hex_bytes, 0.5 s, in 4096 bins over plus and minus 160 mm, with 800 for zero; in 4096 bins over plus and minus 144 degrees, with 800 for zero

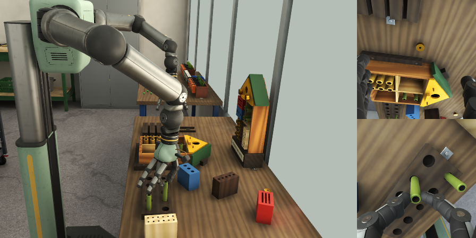R -24 559 928, -6 100 -6, -68 -8 -73, 11, tips 0 -16 145, 23 99 132, 0 12 146, -23 99 132. L -17 478 1530, 4 95 -30, 99 0 15, 126, tips 0 75 145, 23 -74 147, 0 -74 147, -23 -74 147. Base. Camera 659, 1 33 94, 100 -4 0

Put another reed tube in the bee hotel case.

62154754F80080A7DAFFF80080C7F88007B48428008008008007868517FC7FA7FD800800800000800800800800800800800800800800800800800800800
